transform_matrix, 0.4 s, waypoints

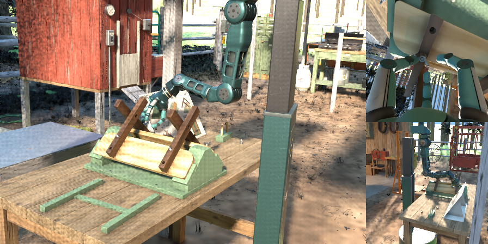R 463 45 159, 17 69 -70, -93 36 13, 45, tips 0 -29 152, 28 16 152, -27 16 152. Base. Camera -315 1779 641, 32 -91 -25, -94 -34 4
matrix: -0.338 -0.925 0.172 0.463 -0.624 0.358 0.694 0.045 -0.704 0.127 -0.699 0.159; gripper: 0.045; thumb: 0.000 -0.029 0.152; index: 0.028 0.016 0.152; middle: -0.027 0.016 0.152
base: 0.000 0.000 0.000

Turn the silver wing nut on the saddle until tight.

matrix: -0.341 -0.924 0.173 0.441 -0.626 0.360 0.692 0.029 -0.702 0.127 -0.701 0.150; gripper: 0.047; thumb: 0.000 -0.033 0.153; index: 0.027 0.016 0.152
base: 0.000 0.000 0.001
